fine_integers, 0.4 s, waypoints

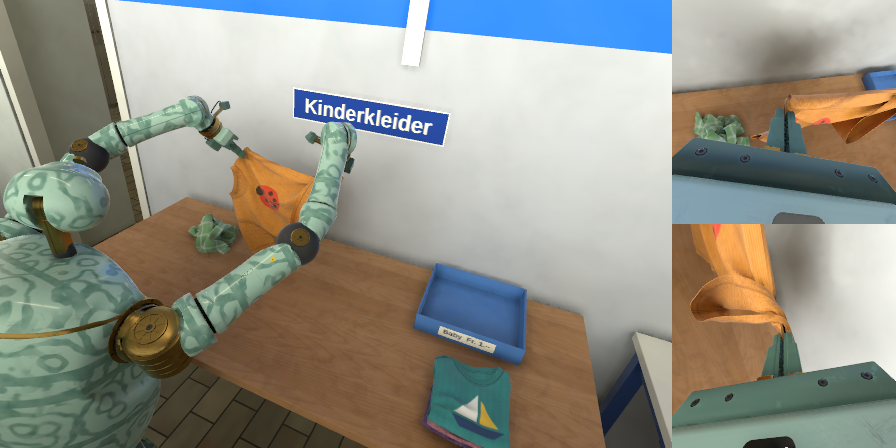R 733 -282 1213, 60 27 -76, 78 0 62, 2. L 729 59 1211, 62 -27 -73, -36 -93 4, 3. Base. Camera -220 -704 1665, 79 34 -51, 43 -90 6
73271,-28168,121334,18180,20043,9209,246,72852,5865,121069,27365,-4899,10583,262,0,0,0

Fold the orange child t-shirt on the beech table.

73263,-28176,121340,18191,20044,9203,0,72849,5876,121083,27368,-4883,10593,0,12,7,-1
